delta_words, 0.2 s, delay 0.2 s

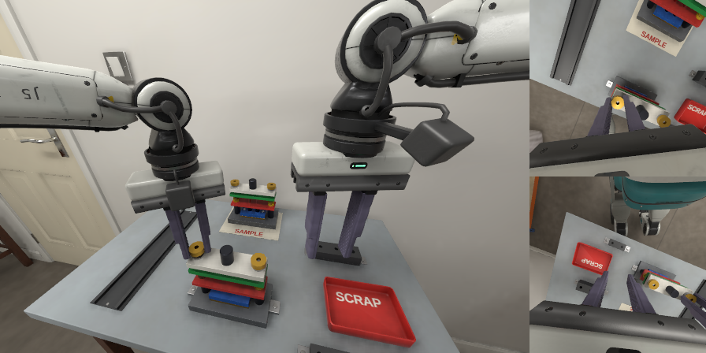R 101 228 200, 0 100 0, -100 0 -4, 44. L -133 280 245, 0 100 0, 93 0 38, 27. Base. Camera 433, 0 45 89, 100 0 0

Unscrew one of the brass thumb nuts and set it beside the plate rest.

R right 3 down 13 near 1 cw 35 L right 1 up 3 ccw 51 close 27 B500500500
